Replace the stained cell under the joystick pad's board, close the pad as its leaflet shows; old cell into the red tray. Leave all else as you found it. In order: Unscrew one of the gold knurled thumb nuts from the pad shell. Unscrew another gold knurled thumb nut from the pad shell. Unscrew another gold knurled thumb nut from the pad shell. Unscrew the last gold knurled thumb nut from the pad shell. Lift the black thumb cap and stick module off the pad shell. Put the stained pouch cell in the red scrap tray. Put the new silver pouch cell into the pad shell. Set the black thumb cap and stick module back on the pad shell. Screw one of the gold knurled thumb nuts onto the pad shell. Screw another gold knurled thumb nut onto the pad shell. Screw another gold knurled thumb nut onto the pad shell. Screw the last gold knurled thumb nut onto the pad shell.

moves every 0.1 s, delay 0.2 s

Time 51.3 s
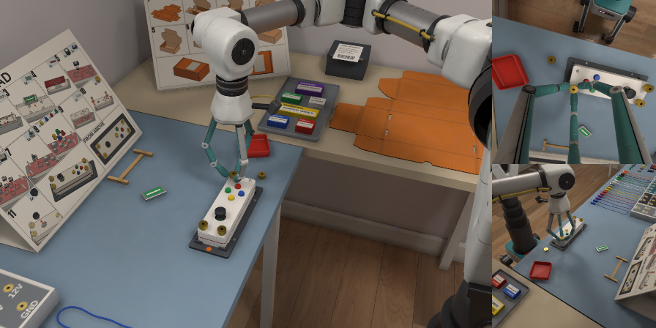C538 R493654438500600500439500421015t500486700i512507699m488507699e561581495

R501499499501431500500t500507497i492495496m509495496
R501499499501421500500t500508497i493495497
R501499499501417500500i493494497m510496496e500500500
R500499498500415500500t500508498i492493497m511495496
R500499499500414500500t500509497i491492496m512494495
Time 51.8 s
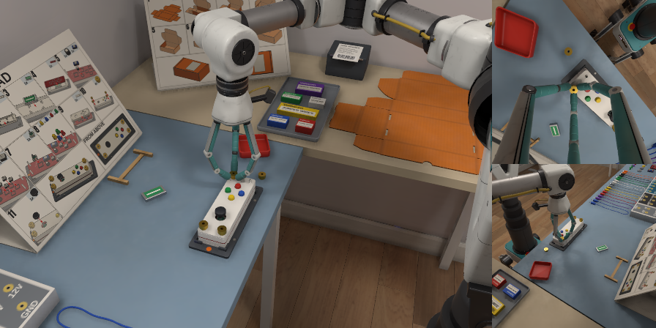C538 R493655438500600500513500401013t500487699i510507699m489506699e561582495

R500499499500414500500i490491496m512493495
R501499499500414500500t500510497e502500501
R501498499500415500500m511493496
R500498499500415500500
R500499499500415500500
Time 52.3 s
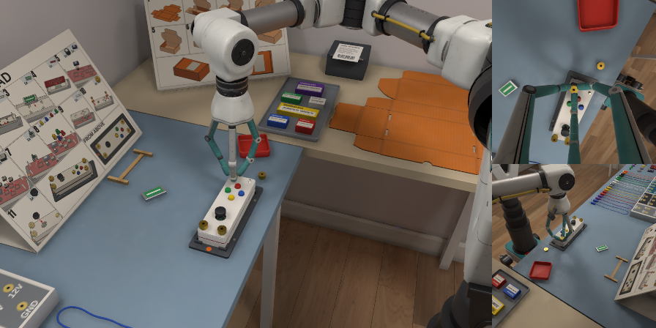C538 R493654438500600500598500480012t500487699i511507699m490506699e561582495

R500499498500414501500
R500499498500414501500e502500501
R500499498500414501500t500509497i490490495m511492495
R500499499500414500500
R500499498500414500500
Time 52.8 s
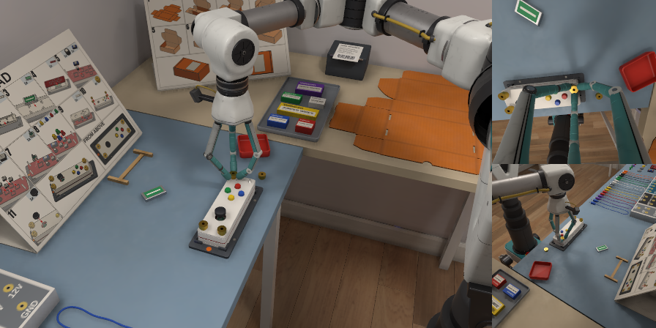C538 R493654438500600500569500572012t500487699i511507699m490507699e561582495

R500499498500414500500
R500499498500414500500e500499500
R500498498500414500500
R500498498500415500500
R501499498500415500500
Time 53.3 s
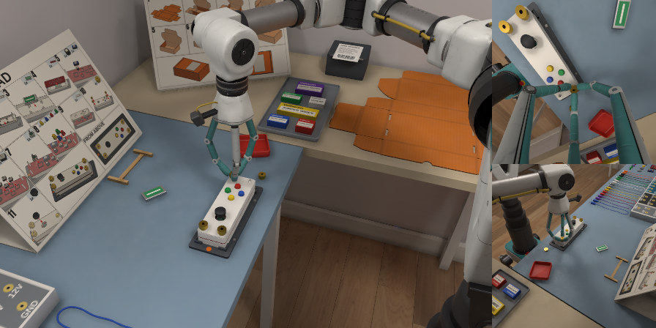C538 R493654438500600500465500594012t500487699i511507698m490507699e561582495

R501499498500415500500
R501499498500418500500t500507498i493492497m509494497e502500501
R501498498500438500500t500502499i498498499m503498499
R501498498500466500500t500499500i501500500m499500500
R501497498500508500500t500499500i501501500m499501500
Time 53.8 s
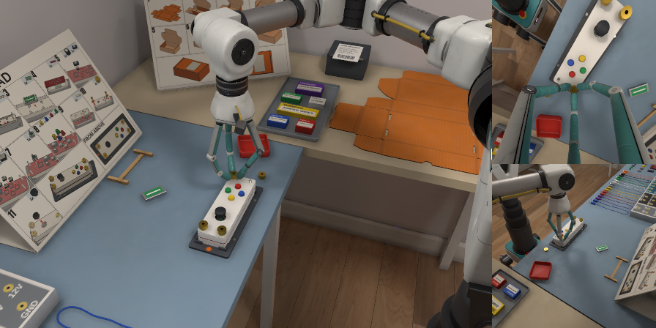C538 R493654438500600500401500514013t500486699i511507699m489506699e561582495

R501497499500543500500t500498500i502501500m499501500
R500496499500567500500t500498500i502501500m499501500
R500497499500579500500
R500497499500583500500m499501499e502499501
R500498499500585500500i501500500m498501500
